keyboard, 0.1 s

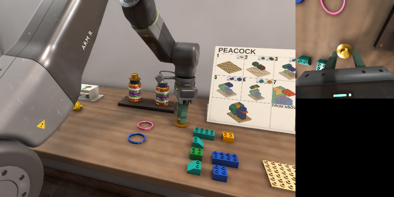R 127 315 650, -1 100 0, -5 0 100, 44. Base. Camera 344, 1 35 94, 100 -2 0

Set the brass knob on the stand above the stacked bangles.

> f1 w1
